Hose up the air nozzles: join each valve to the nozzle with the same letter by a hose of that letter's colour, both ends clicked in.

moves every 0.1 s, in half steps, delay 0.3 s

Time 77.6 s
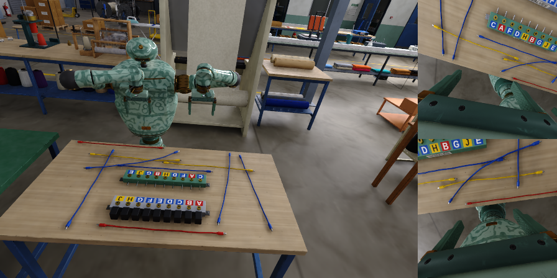C533 R412648533500600501400500491110e344598509 L499634516500600501400500492110e541601570

hold
R499494502e499488504 L499492502
R499480502e495460514 L500478503e498474506
R500462503e493438520 L499462504e497456510
R499450504e493430522 L499450504e496446509
R498446503e493432522 L499446502e494444508
R498452499e496438519 L498452499e495448506
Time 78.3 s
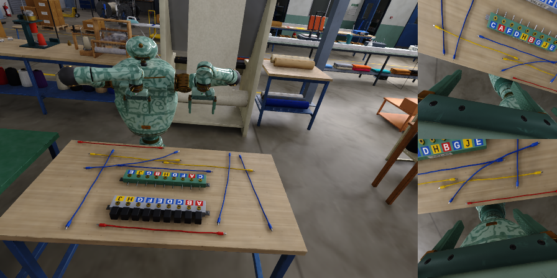C533 R412643533500600501400500491110e343590511 L499629516499600501400500492110e541595571

R500458497e495446516 L500458500e495452506
R501464498e498452513 L500464500e496456505
R500476500e498462509 L500476500e499466504
L500494500
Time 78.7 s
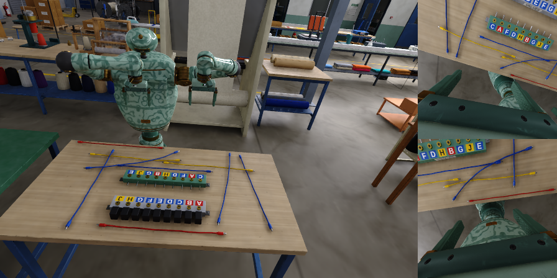C533 R412633533500600501400500491110e342576516 L499618516499600501400500492110e539584572

L501502498
hold
R500498500
hold
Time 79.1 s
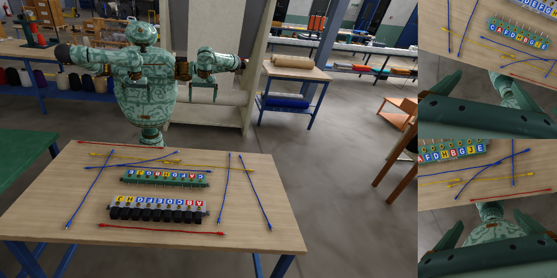C533 R412630533500600501400500492110e342571517 L499616516500600501400500492110e539580573

hold
R500500503501500498500
R505500506505500496500e497500500
R509500512509502494500e497500500
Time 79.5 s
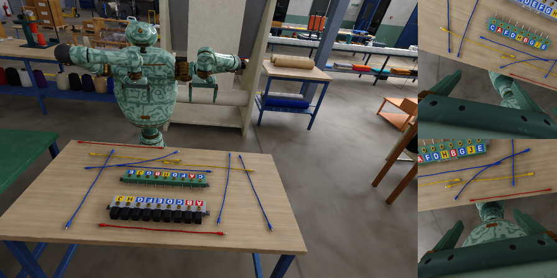C533 R412630533500600501400500492110e342571517 L499616516500600501400500492110e539580573

R511500518513504492500e494504498 L499498502
R515500524517504488500e491506498
R521498528522506484500e487508498
R526494532526508482500e487510498
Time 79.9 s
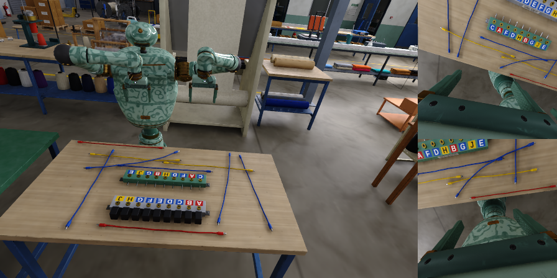C533 R413630536504600507400504493110e341572517 L499616516500600501400500492110e539579573

R532488534528510479500e485512496
R536482535534514475500e482514497
R541474536539518472500e480516497
R546466532543522470500e480518497
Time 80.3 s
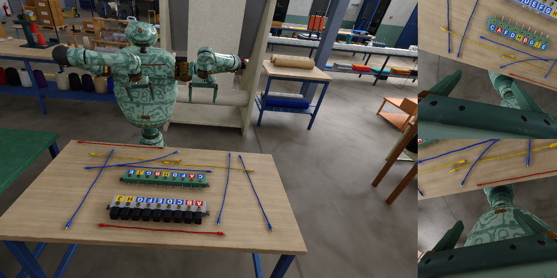C533 R419629542518595525402519501110e338574516 L499616516500600501400500492110e539579573

R551454526546528469500e478522496
R555444516548534469500e475522496
R557434500551540466500e476520499
R557426480554546465500e473522500
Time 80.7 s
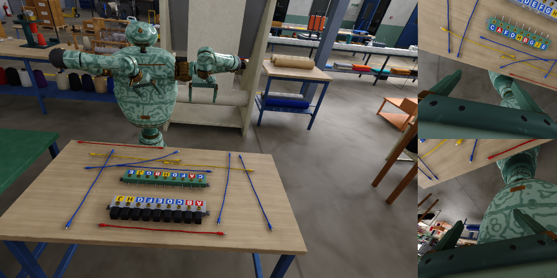C533 R429622549544577546410535526110e334577515 L499616516500600501400500492110e539579573

R555420456558554466500e470526500
R549422434561558468500e473528500
R541430416560560470500e472524501
R530444397556564475500e474526501
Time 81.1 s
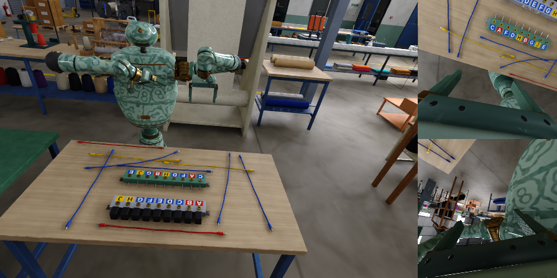C533 R443604543580537548441533574110e328581515 L499616516499600501400500492110e539580573

R517468385553566480500e477526500 Le500500500
R501490378551568486500
R488522373548570496500
R469548374546572505500e484522501
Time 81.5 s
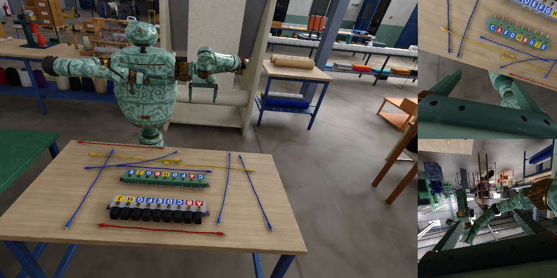C533 R449594523598510518481506598110e323586516 L499616516500600501400500492110e539579573

R450576380545572514500e482522501
R431602396544570525500e480522503
R414618415542566534500e482518504
R398632439543562542500e485518504
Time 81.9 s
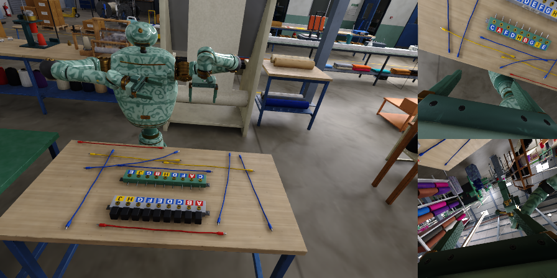C533 R443604496594515470533472590110e319591516 L499616516499600501400500492110e539580573

R384638465542558547500e486514505
R372634481542554551500e484514505
R351624478546560549500e482518507
R322616457551580538500e472530511
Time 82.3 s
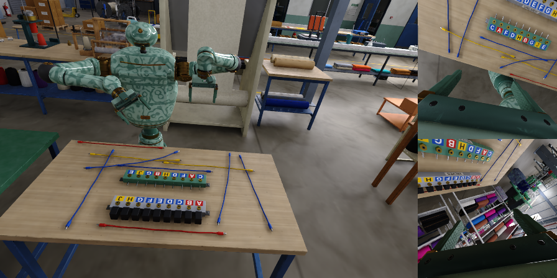C533 R421632482563553443577465553110e315595517 L499616516500600501400500492110e539579573

R285602426548610523500e461540518
R264590421539628512500e462542521
R259580441528632509500e461540526
R268568473520626510500e466538525
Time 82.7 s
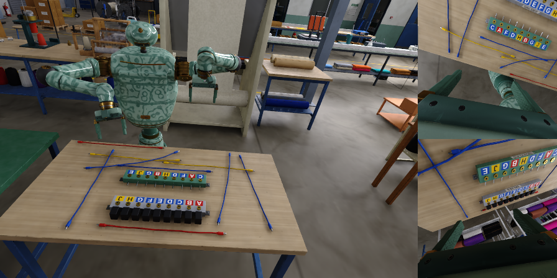C533 R383657472510584447597480487110e309602520 L499616516499600501400500492110e539579573

R276560505514618515500e467532528
R290552530513606520500e470530527
R307540547512598521500e471526528
R326530562508590523500e472520527
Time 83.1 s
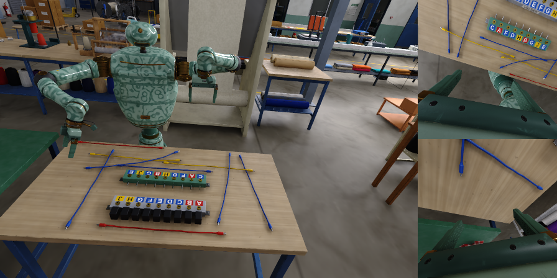C533 R333673465465591477546495411110e300610526 L499616516499600501400500492110e539579573

R346522569506580525500e475516526
R367514570506568525500e479518524
R387506567505558524500e482512521
R406504562504550521500e484508521
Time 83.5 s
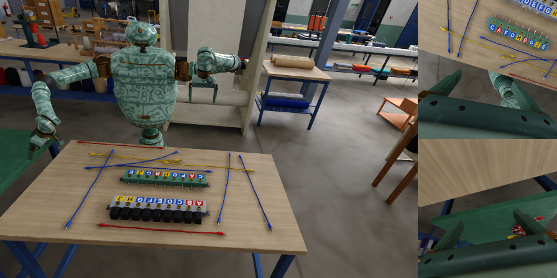C533 R295681477448584514480505402110e294615532 L499616516499600501400500492110e539580573

R422500557506542519500e489508514
R441498546505532516500e492506514
R458498536503522512500e493504510
R472496524501516508500e494502508
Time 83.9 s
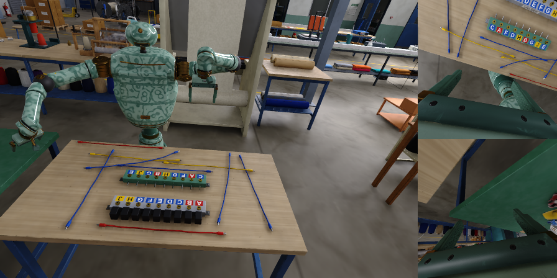C533 R274682491446575539444503417110e290617537 L499616516500600501400500492110e539579573

R486498512
hold
hold
R502498501500500500460 L500500500502508497460
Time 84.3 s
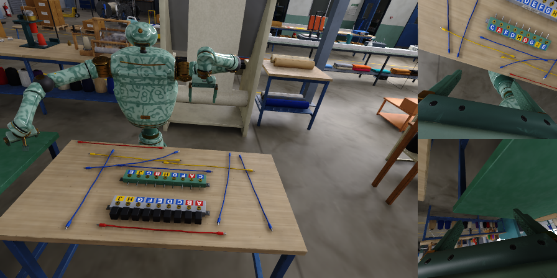C533 R267682497447571547434500425110e289618538 L499616516500600501400500492110e539580573

R499498502500500500460 L500502500505516494460
R499498502500500500460 L501510498506526489460
R499498502500500500460 L504516498508534486460
R499500502499500502460 L511524498509536484467
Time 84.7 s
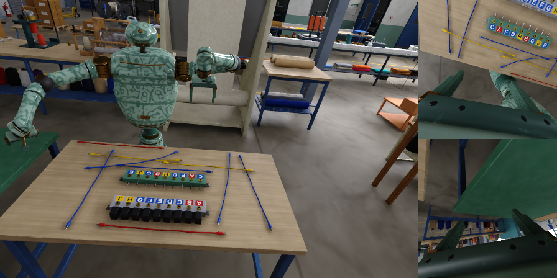C533 R267682497447571547434500425074e289618538 L499616516502600503400502498071e538579571

R499502502499500502484 L518530499508534486500
R498502503 L518528499508530489500
L516522499506522492500
L507512500501512496500
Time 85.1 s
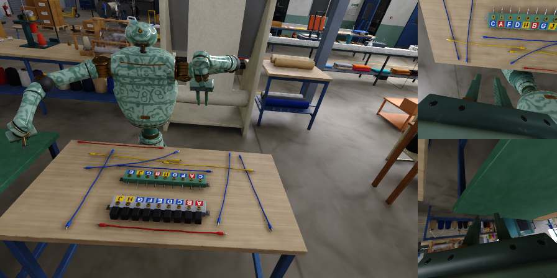C533 R267682497447571546434500425024e289618539 L501621515514599507404512524028e537580568

hold
L502500501500500500500
hold
hold
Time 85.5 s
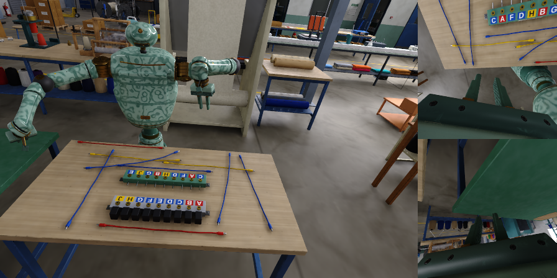C533 R266682497447571546434500425024e289618539 L503624515518598507407515535028e538582567

B502501504
L499498502 B505502512
B509504520
B513506527
